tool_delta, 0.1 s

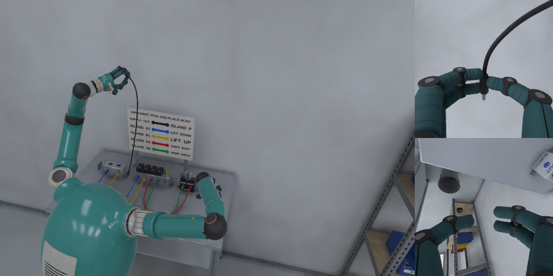R 144 1056 1119, 41 85 32, -26 -23 94, 26, tips 0 -22 129, 12 21 131, -12 21 131. L -339 504 1353, 70 -9 71, -19 94 30, 5, tips 0 12 129, 12 -9 132, -12 -10 131. Base. Camera 1258, 4 52 85, 100 -8 0

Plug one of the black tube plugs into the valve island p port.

R500500500500500500501t500500500i500500500m500500500 L523492507504506499495t500485490i500514491m500514492 B500500500
